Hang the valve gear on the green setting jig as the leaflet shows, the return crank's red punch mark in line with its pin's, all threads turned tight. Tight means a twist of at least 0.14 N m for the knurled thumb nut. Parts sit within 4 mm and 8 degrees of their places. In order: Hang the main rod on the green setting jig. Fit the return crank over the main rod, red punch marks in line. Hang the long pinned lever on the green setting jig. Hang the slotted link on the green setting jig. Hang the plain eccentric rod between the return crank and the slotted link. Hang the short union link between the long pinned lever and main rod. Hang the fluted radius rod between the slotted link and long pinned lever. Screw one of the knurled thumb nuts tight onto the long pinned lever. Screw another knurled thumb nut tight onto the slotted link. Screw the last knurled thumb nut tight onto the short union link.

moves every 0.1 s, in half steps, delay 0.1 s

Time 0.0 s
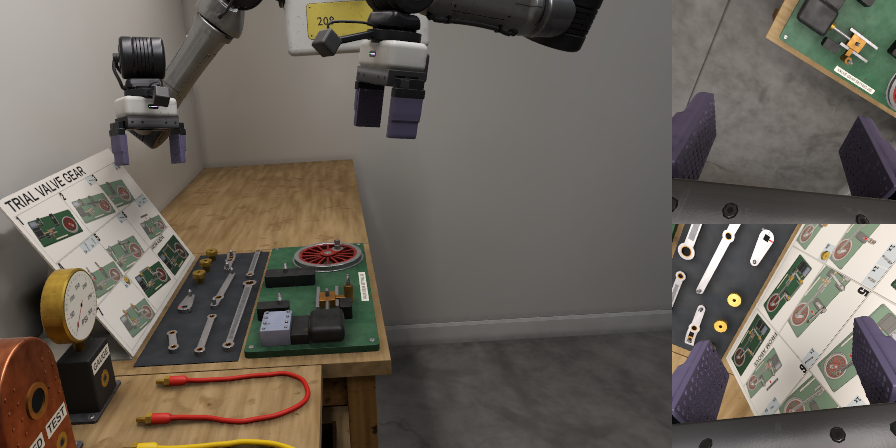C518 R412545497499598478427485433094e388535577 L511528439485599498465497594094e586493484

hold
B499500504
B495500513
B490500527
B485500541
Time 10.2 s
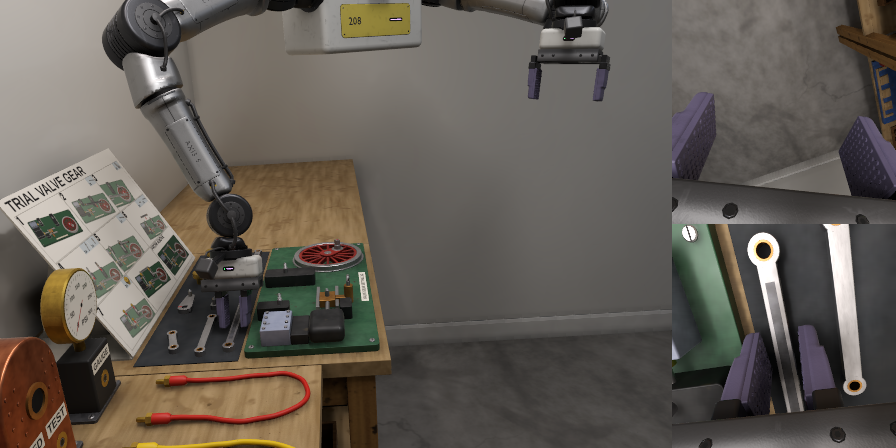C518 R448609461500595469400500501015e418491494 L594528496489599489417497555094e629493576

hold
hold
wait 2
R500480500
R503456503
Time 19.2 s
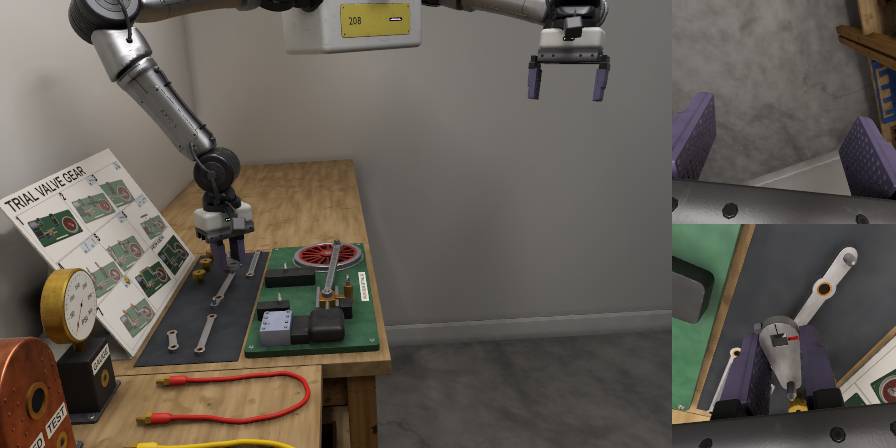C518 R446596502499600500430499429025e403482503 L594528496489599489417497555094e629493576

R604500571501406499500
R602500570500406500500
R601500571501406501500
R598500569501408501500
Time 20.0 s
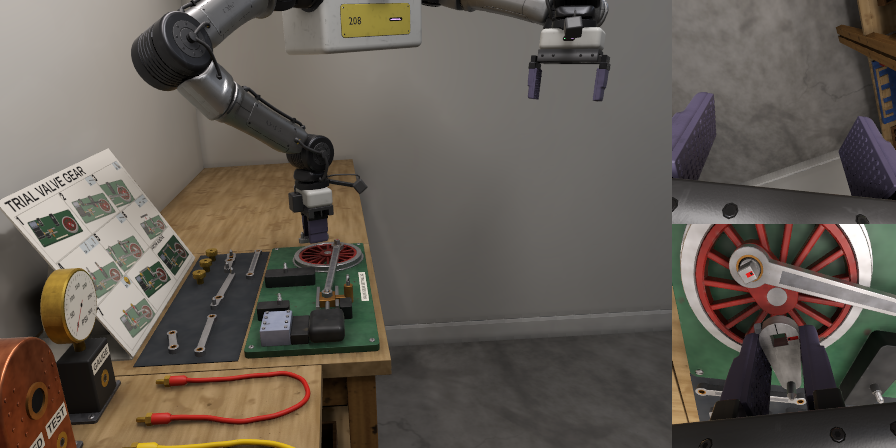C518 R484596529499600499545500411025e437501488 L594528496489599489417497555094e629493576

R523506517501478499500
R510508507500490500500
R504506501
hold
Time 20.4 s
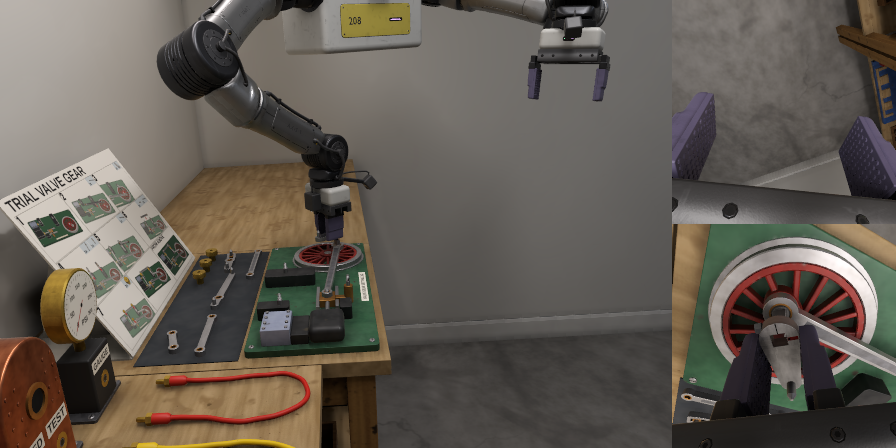C518 R489598532500600499558499419025e442503487 L594528496489599489417497555094e629493576

hold
hold
hold
R500504500
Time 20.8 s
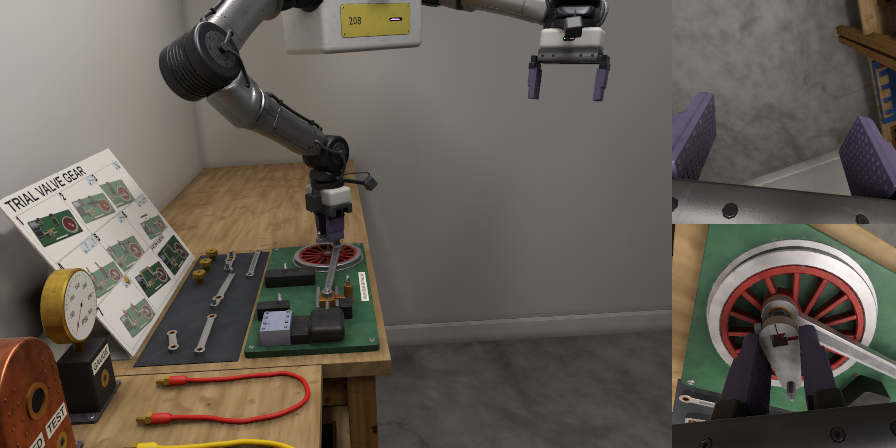C518 R489598532499600499558499418025e442503487 L594528496489599489417497555094e629493576

R500510500503500500500
R500514500
R500516500
R500514500
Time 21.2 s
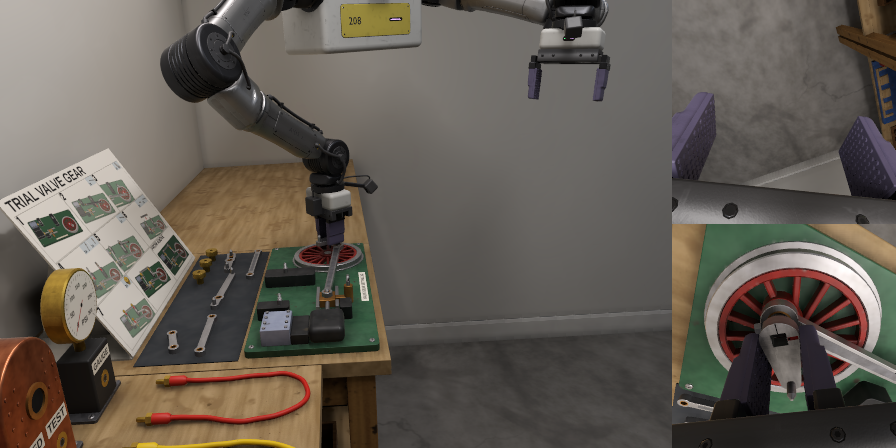C518 R489600532499600500558501418025e443504487 L594528496489599489417497555094e629493576

R500514500
hold
hold
hold
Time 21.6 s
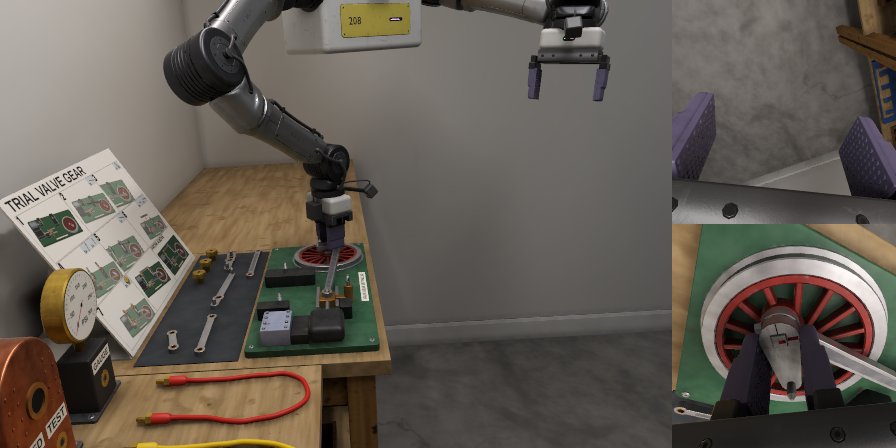C518 R489602532499600500558501418025e443505488 L594528496489599489417497555094e629493576

R500500500500500500511
hold
hold
hold
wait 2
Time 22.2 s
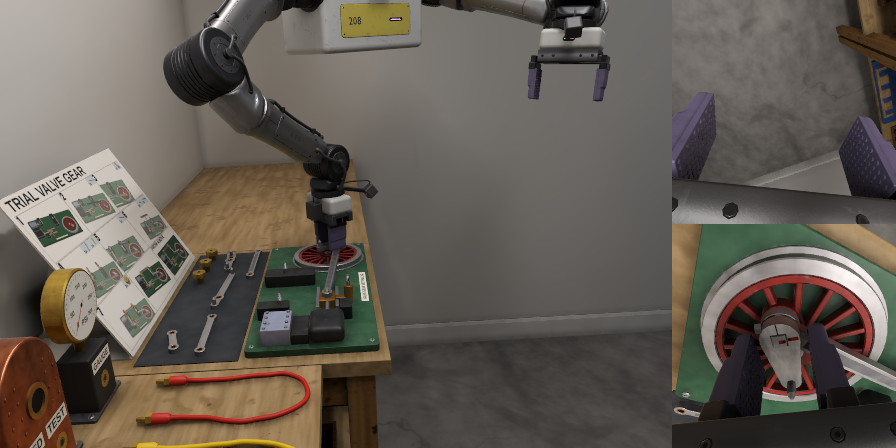C518 R489602532499600500558501418036e443505488 L594528496489599489417497555094e629493576

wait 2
R499480499
R497460497500504500500
R487456490499516499500
R474466483500532497500
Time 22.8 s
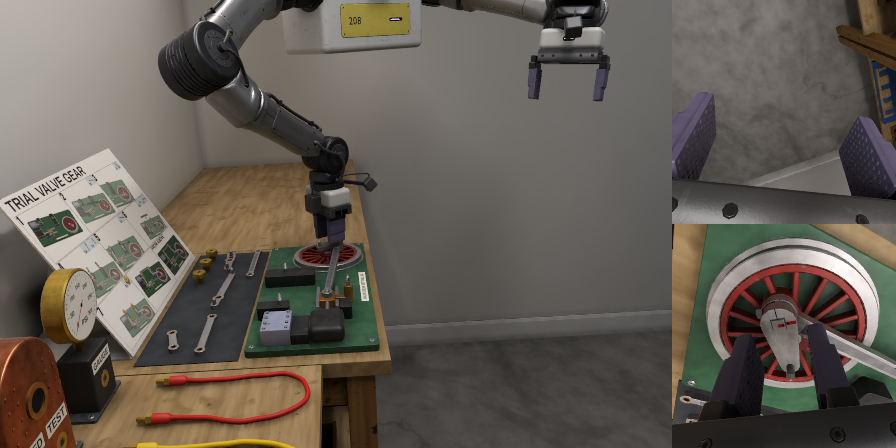C518 R488596532500600500554500416036e440502487 L594528496489599489417497555094e629493576

R457482472500550494500
R446494464500566492500
R436500457500580489500
R432500452500586489497
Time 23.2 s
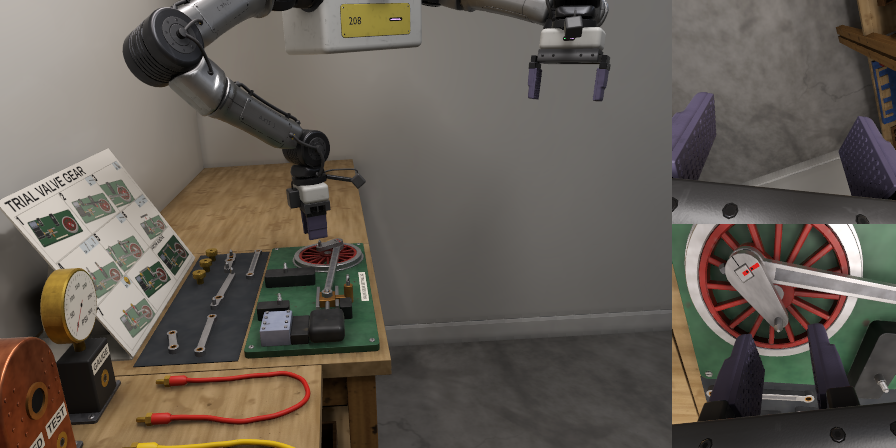C518 R478594525505600499513498401036e422495493 L594528496489599489417497555094e629493576

R426500450500588489500
R427500448500590489500
R427500448497590492500
R427500448494590492500
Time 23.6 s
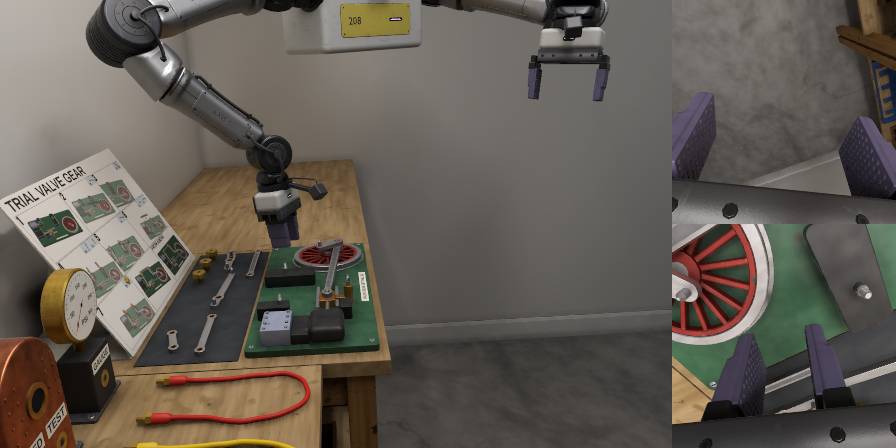C518 R463594514511599493451499413033e406487502 L594528496489599489417497555094e629493576

R426500450490590493500
R425500448489590494500
R430500451490584496500
R433500454491580494500
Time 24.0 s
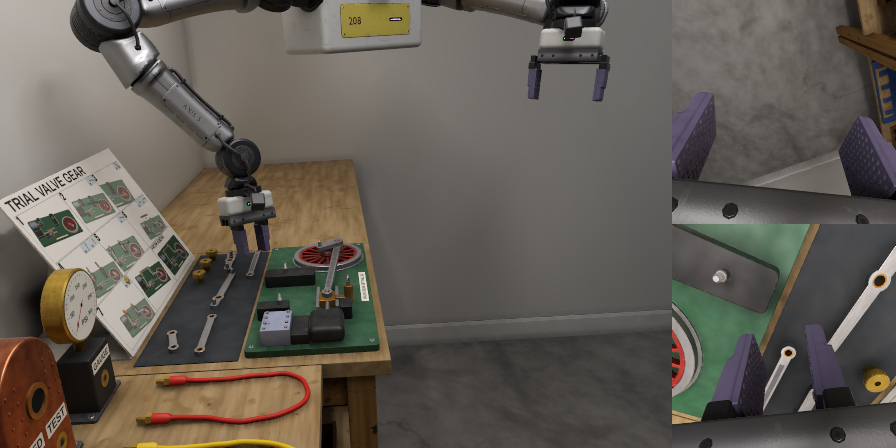C518 R448594503507598481409498458033e399481507 L594528496489599489417497555094e629493576

R445500462493566496500
R455504469494554497500
R467518476496542499500
R472534483496532499500
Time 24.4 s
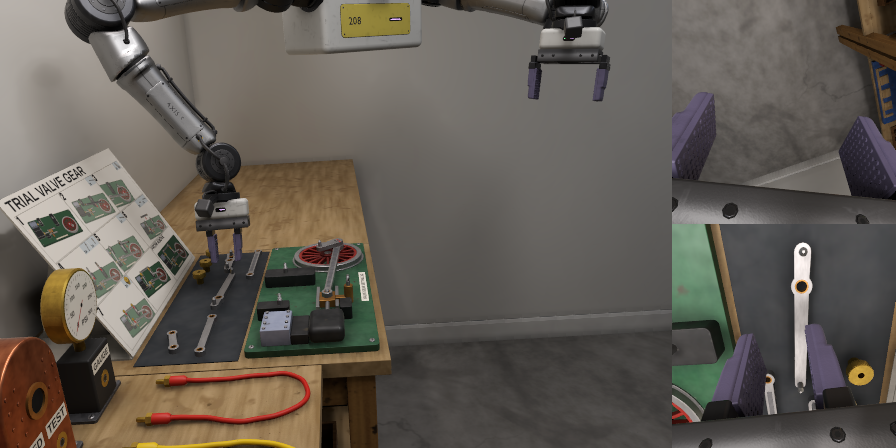C518 R438595496500597475400500498033e397479509 L594528496489599489417497555094e629493576

R484540490497518500500
R494534497
R500522500500502500500
R500510500
